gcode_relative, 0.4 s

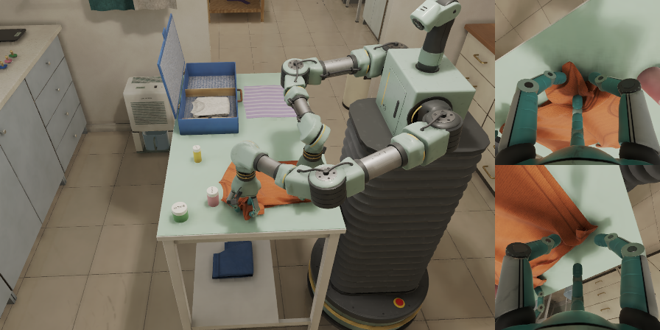R 371 127 895, 0 0 -100, -44 90 0, 59, tips 0 -38 147, 33 19 147, -33 19 147. L 583 175 862, 0 0 -100, 100 8 0, 41, tips 0 28 146, 25 -14 146, -25 -15 147. Base. Camera 601 1084 1855, -2 -75 -66, -100 3 -1

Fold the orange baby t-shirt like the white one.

T2 G91 G1 X0.5 Y5.0 Z-0.2 A0.4 B0.3 C6.4 S40.1
